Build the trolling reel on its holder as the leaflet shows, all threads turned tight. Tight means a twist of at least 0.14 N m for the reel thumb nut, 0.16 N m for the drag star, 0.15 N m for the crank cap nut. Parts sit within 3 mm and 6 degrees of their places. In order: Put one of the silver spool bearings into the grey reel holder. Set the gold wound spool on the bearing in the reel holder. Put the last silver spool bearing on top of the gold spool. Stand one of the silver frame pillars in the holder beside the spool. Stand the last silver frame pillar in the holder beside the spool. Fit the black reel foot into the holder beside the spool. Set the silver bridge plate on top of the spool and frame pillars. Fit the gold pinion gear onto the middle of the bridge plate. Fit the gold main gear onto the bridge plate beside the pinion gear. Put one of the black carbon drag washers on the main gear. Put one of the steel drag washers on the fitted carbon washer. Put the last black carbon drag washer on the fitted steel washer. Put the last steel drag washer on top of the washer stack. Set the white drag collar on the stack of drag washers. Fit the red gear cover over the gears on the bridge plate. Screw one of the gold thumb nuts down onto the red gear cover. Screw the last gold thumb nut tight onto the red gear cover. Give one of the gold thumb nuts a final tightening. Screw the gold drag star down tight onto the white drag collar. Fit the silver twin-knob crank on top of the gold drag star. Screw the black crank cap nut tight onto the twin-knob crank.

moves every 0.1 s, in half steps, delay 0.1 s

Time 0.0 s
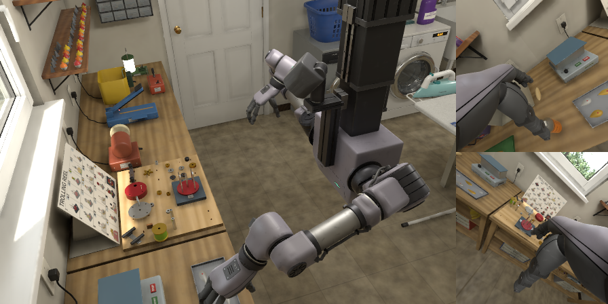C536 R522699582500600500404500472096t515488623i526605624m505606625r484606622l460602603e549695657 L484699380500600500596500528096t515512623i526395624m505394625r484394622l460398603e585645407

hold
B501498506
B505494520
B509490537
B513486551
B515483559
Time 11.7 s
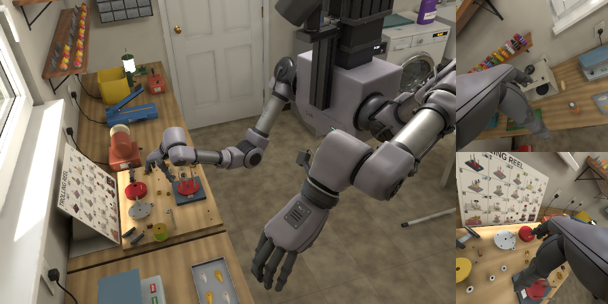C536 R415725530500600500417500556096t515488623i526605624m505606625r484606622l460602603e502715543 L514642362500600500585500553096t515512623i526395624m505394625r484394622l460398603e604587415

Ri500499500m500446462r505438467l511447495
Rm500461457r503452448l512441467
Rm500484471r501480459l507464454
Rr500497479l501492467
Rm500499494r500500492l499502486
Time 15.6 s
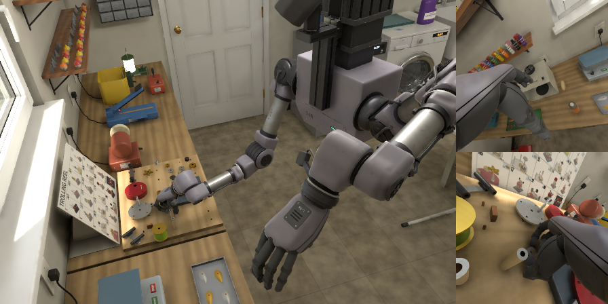C536 R415777531498600501410498543012t516527608i522564610m505544574r489540566l473538560e514724553 L514642361500600500585500553096t515512623i526395624m505394625r484394622l460398603e604587415

Ri500495500
Rt500502500i500495500
Rt500499500i500499499
Rt500502499i500498498m500500498r500500499l500500498
Rt500503499i500497498m500500497r500500497
R502500502t500504500i500496499m500500497l500500497
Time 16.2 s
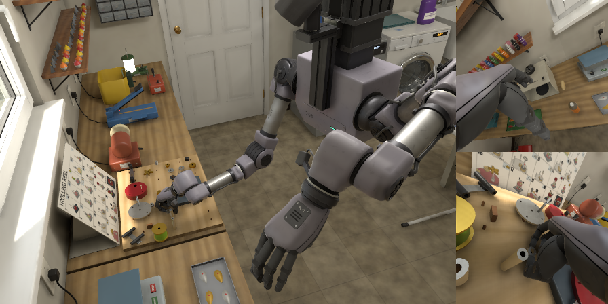C536 R415777531498600501410497543008t516528607i522560609m505544573r489540566l473538559e514724553 L514642361500600500585500553096t515512623i526395624m505394625r484394622l460398603e604587415

R500490502m500500497r500500497
R500476500i500496499m500500497r500500497l500500498
R500458498t501505499i500495498m500500497r500500497l500500498
R500444500m500500497r500500497l500500498
R503426506500496500500
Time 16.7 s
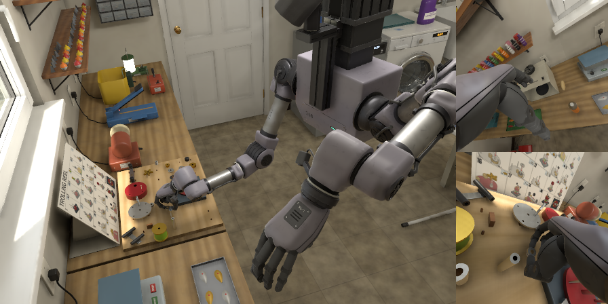C536 R415770531498600501410498543007t515529608i522559610m505544568r489540560l473538555e514725553 L514642362500600500585500553096t515512623i526395624m505394625r484394622l460398603e604587415

R508416513500490500500m500500497r500501498l500501498
R518414528500482498500
R525418543500474498500
R533430554500468500500m500501499r500501499l500501499
R535446558500464500500
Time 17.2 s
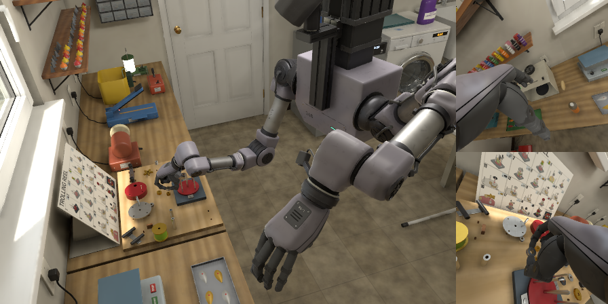C536 R419748538497600500404498528007t515529608i522559610m505544565r488541558l473539553e516726559 L514642361500600500585500553096t515512623i526395624m505394625r484394622l460398603e604587415

R537460558500464498500
R535472558500464498500
R535488556500466500500
R533500552500468500500
R527516543500472498500
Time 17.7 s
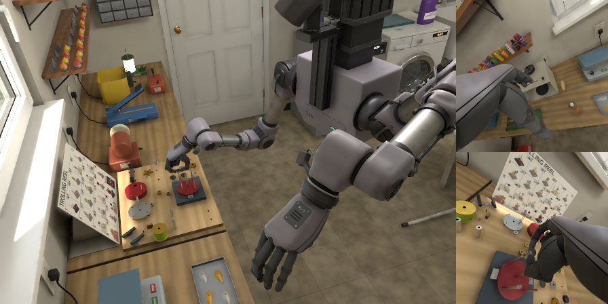C536 R430740554497600500400497494008t515529608i522559610m505545564r488542557l472539552e519727589 L514642361500600500585500553096t515512623i526395624m505394625r484394622l460398603e604587415

R520526532500478498500
R512530519498488500500
R505528509498494500500
R502516504
R500506502
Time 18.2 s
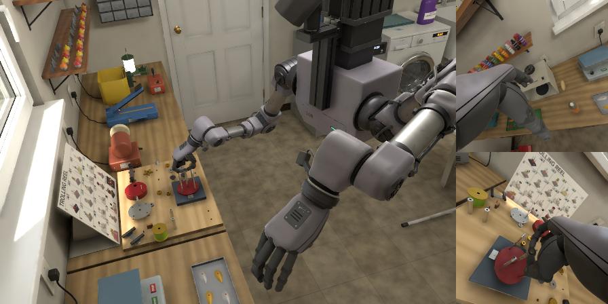C536 R434747560498600499402498480008t515529608i522559610m505545564r488542557l472539552e524721610 L514642361500600500585500553096t515512623i526395624m505394625r484394622l460398603e604587415

hold
hold
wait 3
R500502498
R500504498
R500506498
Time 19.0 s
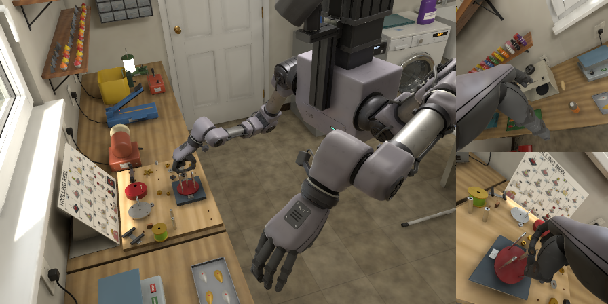C536 R434747560498600499402498480008t515529608i522559610m505545564r488542557l472539552e524721610 L514642362500600500585500553096t515512623i526395624m505394625r484394622l460398603e604587415

R500506500
R500508500
R500508500
R500510500
R500512500
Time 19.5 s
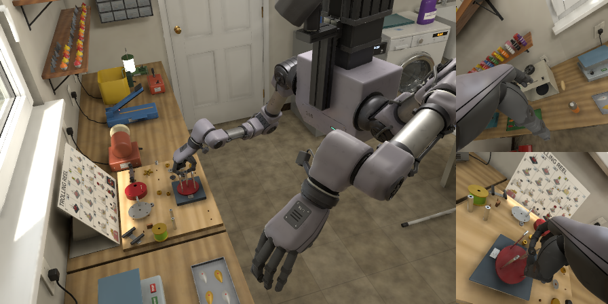C536 R434749560498600499402498480008t515529608i522559610m505545564r488542557l472539552e525722609 L514642362500600500585500553096t515512623i526395624m505394625r484394622l460398603e604587415

R500518500
R500524500
R500520500
R500514500
R500512500
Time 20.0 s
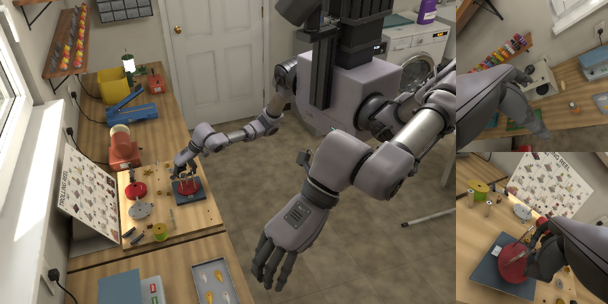C536 R434754560498600499402498480008t515529608i522559610m505545564r488542557l472539552e527723607 L514642362500600500585500553096t515512623i526395624m505394625r484394622l460398603e604587415

R500510500
R500506500
hold
hold
hold
Rt501503499i500498499
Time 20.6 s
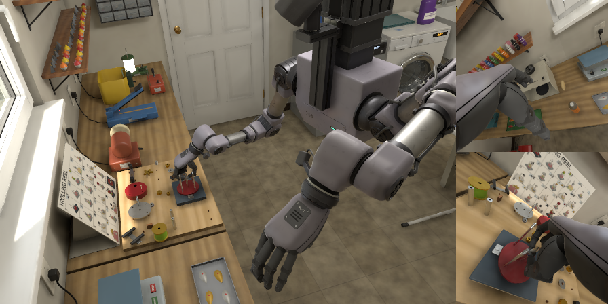C536 R434756560498600499402498480008t515529608i522559610m505545564r488542557l472539552e528724607 L514642362500600500585500553096t515512623i526395624m505394625r484394622l460398603e604587415

Rt501500500i500499500
Rt500499500i500501500
hold
Rt500499500i500501500
Rt500498500i500501500
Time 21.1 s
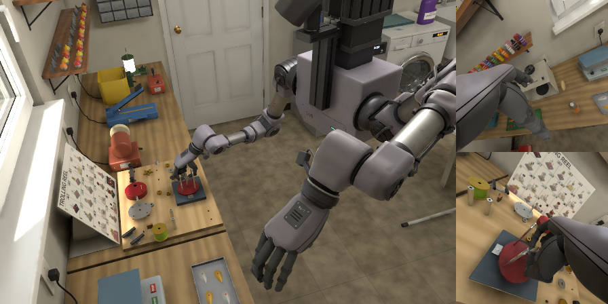C536 R434756560498600499402498480010t515528609i522560610m505545564r488542557l472539552e528724607 L514642362500600500585500553096t515512623i526395624m505394625r484394622l460398603e604587415

Rt500495500i501506500
Rt500496500i501506500m500499505r500499504l500499503
Rt500499500m500499507r500499505l500499505
Rt500502500m500499507r500499506l500499505
R500492500m500500505r500499505l500499504
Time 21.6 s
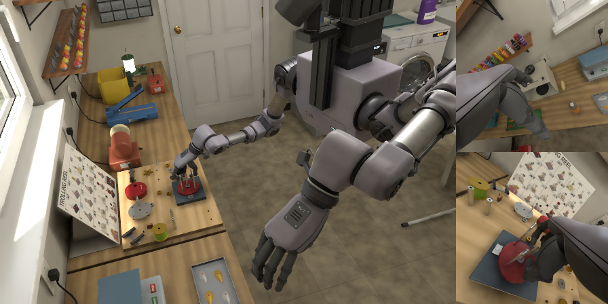C536 R434756560498600499402498480016t515524609i523567610m505543570r489541562l473538556e528724607 L514642362500600500585500553096t515512623i526395624m505394625r484394622l460398603e604587415

R500476500
R498458496
R495440491
R488440469500502500500
R479454440502506498500
